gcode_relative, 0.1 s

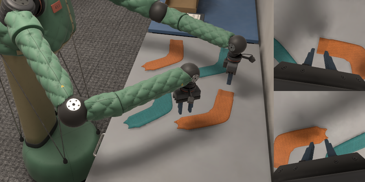R 838 -229 865, 0 0 -100, -85 -53 0, 36. L 1014 62 862, 0 0 -100, -7 -100 0, 32. Base. Camera 961 -1401 1919, -22 74 -63, 96 28 -1

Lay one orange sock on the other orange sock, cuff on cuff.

T1 G91 G1 X-2.0 Y-4.4 Z-17.5 A0.1 B-0.5 C-0.7 S35.9
T2 G91 G1 X-0.1 Y-3.1 Z-17.0 A0.6 B0.0 C0.6 S31.9
